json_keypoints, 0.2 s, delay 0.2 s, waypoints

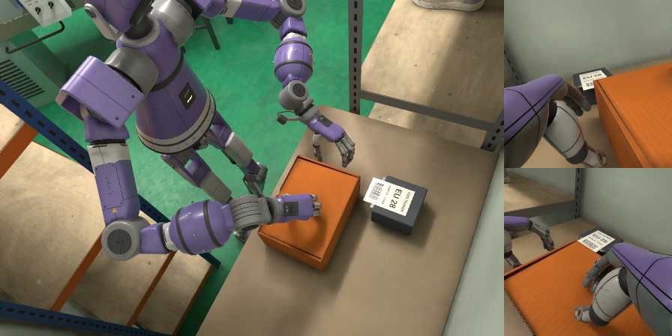R 442 -118 128, -18 38 -90, 90 43 0, 30, tips 15 24 125, 21 70 125, 4 69 125, -12 69 121. L 455 54 78, 26 -42 -87, -96 -7 -25, 66, tips 15 -6 125, 21 -87 126, 4 -87 125, -13 -88 121. Base. Camera 710 -433 1063, -41 32 -85, 85 47 -23
{"right": {"points": [463.4, -164.2, 236.7, 418.8, -128.8, 128.2, 464.4, -107.3, 128.1], "thumb": [15.1, 23.9, 124.5], "index": [20.9, 69.6, 125.2], "middle": [3.6, 69.2, 125.4], "ring": [-11.7, 69.0, 121.2]}, "left": {"points": [423.9, 104.3, 181.9, 413.6, 50.7, 66.7, 496.5, 56.7, 88.6], "thumb": [14.9, -6.2, 124.7], "index": [21.0, -87.0, 125.8], "middle": [4.0, -87.3, 125.2], "ring": [-12.6, -87.8, 121.4]}, "base": [0.0, 0.0, 0.000]}

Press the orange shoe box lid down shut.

{"right": {"points": [463.1, -164.2, 236.8, 418.3, -128.7, 128.3, 463.9, -107.2, 128.2], "thumb": [15.0, 24.1, 124.5], "index": [21.1, 69.7, 125.6], "middle": [3.6, 69.1, 125.0], "ring": [-12.8, 70.2, 122.3]}, "left": {"points": [423.5, 104.4, 182.3, 413.5, 50.9, 67.0, 496.4, 57.1, 89.1], "thumb": [14.9, -6.3, 124.7], "index": [21.1, -87.8, 125.5], "middle": [3.6, -87.1, 125.2], "ring": [-12.5, -87.3, 121.3]}, "base": [0.6, 0.0, 0.000]}
